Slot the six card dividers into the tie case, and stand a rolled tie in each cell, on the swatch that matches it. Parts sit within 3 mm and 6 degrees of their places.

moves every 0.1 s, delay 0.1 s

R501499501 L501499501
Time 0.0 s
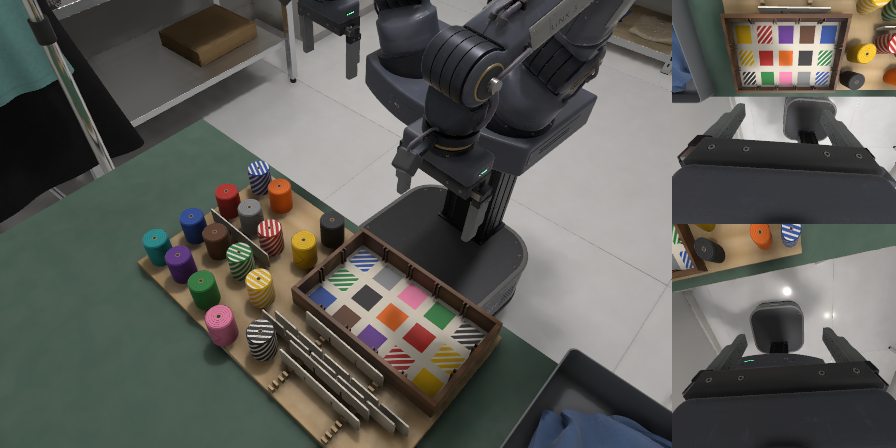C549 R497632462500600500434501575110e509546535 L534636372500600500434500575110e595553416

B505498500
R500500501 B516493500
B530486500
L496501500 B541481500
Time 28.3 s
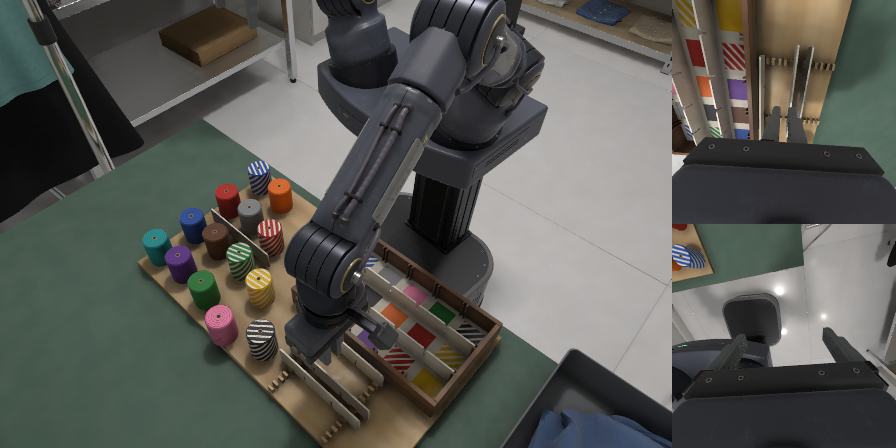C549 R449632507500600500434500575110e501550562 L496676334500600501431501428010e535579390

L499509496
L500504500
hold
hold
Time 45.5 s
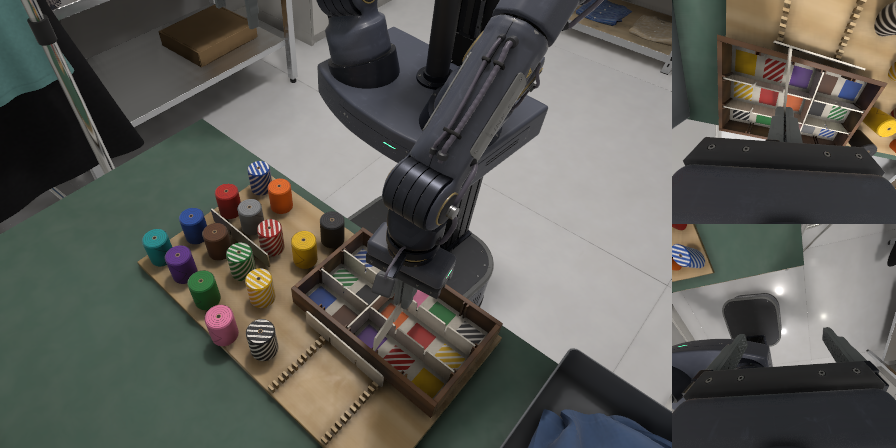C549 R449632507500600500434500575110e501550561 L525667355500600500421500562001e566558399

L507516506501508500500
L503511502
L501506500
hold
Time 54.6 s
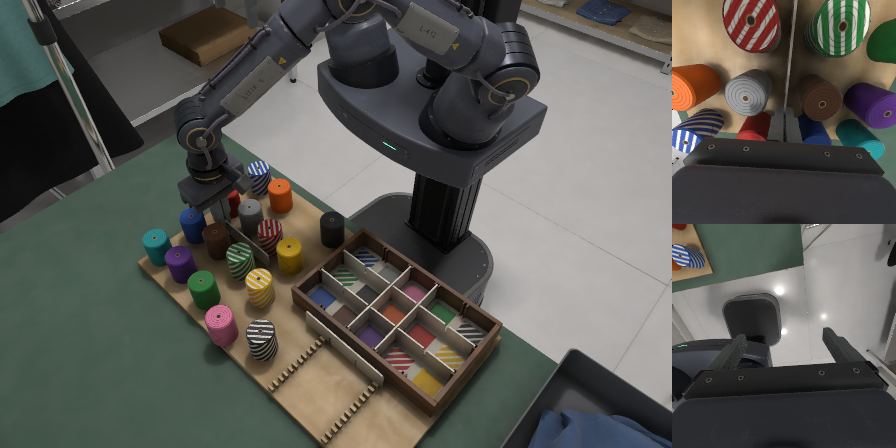C549 R449632508500600500434500575110e501550562 L445685411500600500431500428001e506579430

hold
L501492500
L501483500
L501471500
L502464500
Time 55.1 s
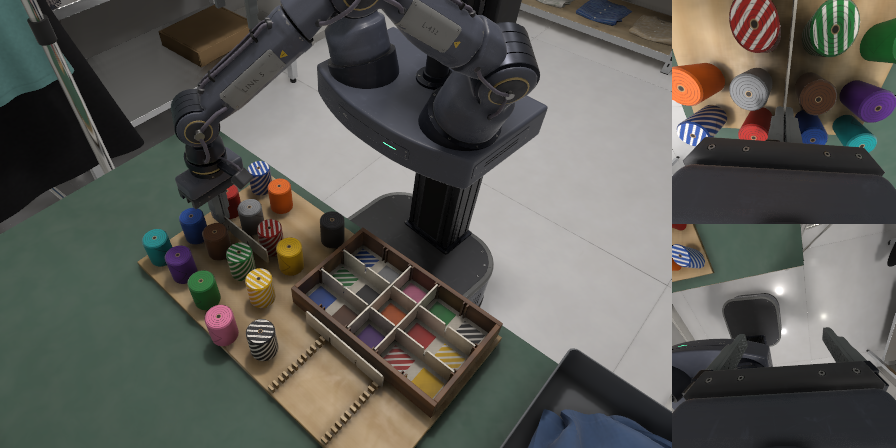C549 R449632508500600500434500575110e501550562 L446681411500600500431500428001e507578430

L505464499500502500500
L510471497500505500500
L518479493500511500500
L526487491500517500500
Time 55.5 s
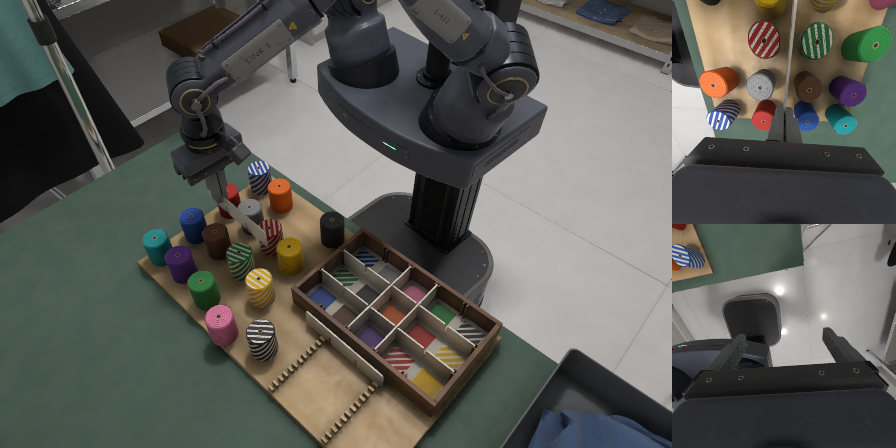C549 R449632508500600500434500575110e501550562 L449666410500600500424499434001e515568430

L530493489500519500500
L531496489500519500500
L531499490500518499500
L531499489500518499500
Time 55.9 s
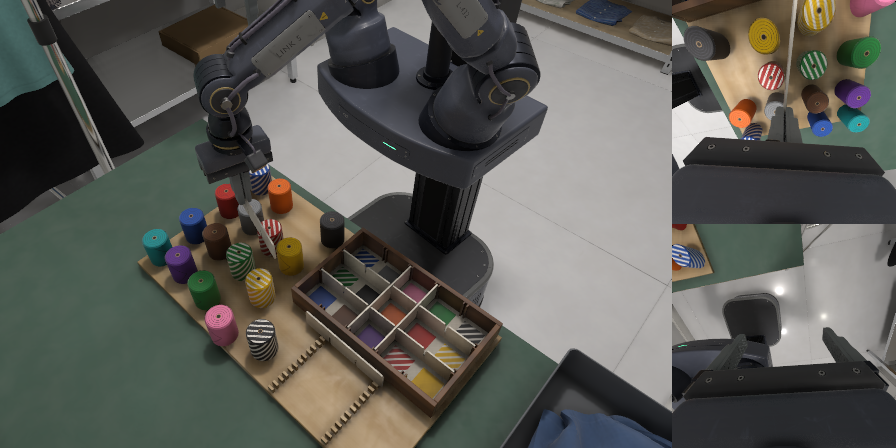C549 R449632508500600500434500575110e501550562 L462664405500600500409500458001e524562425

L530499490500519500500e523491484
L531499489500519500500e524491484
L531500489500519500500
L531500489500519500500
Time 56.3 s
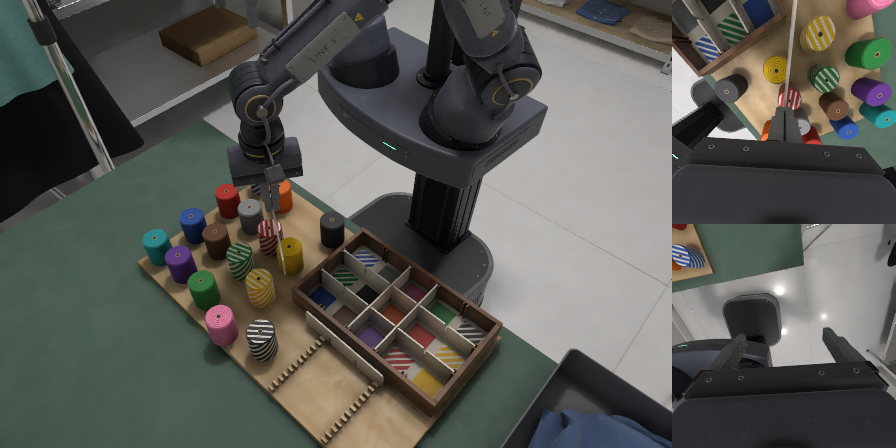C549 R449632507500600500434500575110e501550562 L475664400500600500401499486001e534558419

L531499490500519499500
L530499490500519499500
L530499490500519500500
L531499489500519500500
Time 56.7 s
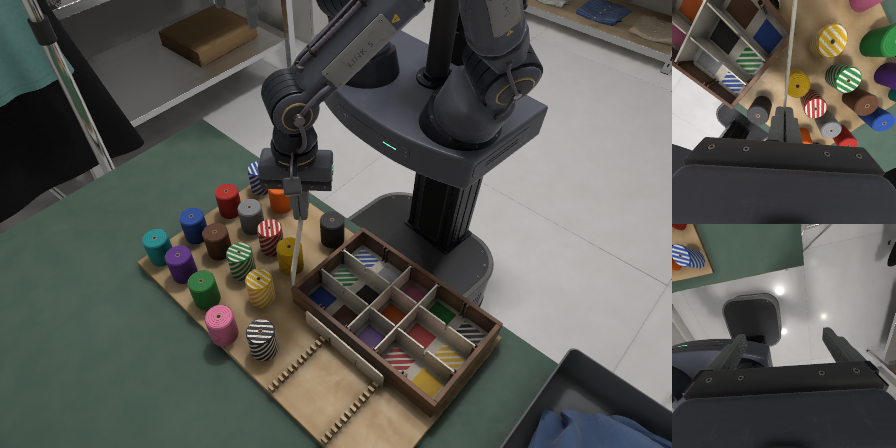C549 R449632507500600500434500575110e501550561 L488664395500600500401500515001e544555414

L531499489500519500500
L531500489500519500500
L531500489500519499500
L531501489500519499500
